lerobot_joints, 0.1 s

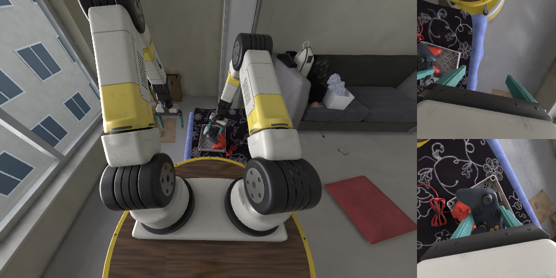R joints -9 62 -6 94 23 24 6, 633 -22 140, 3 23 -97, 35 91 23, 69. L joints 2 39 -9 110 -6 29 -4, 566 234 260, 0 0 -100, 0 100 0, 110. Camera -56 2 840, 67 1 -75, 2 -100 0
{"right_j1.pos": -9.2, "right_j2.pos": 61.9, "right_j3.pos": -5.7, "right_j4.pos": 93.6, "right_j5.pos": 23.2, "right_j6.pos": 23.9, "right_j7.pos": 6.0, "right_grip.pos": 62, "left_j1.pos": 2.1, "left_j2.pos": 39.4, "left_j3.pos": -9.3, "left_j4.pos": 110.1, "left_j5.pos": -6.4, "left_j6.pos": 29.4, "left_j7.pos": -3.7, "left_grip.pos": 100}

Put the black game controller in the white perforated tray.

{"right_j1.pos": -8.7, "right_j2.pos": 64.2, "right_j3.pos": -0.9, "right_j4.pos": 90.4, "right_j5.pos": 20.1, "right_j6.pos": 23.7, "right_j7.pos": -0.7, "right_grip.pos": 53, "left_j1.pos": 2.1, "left_j2.pos": 39.5, "left_j3.pos": -9.3, "left_j4.pos": 110.0, "left_j5.pos": -6.4, "left_j6.pos": 29.4, "left_j7.pos": -3.7, "left_grip.pos": 100}
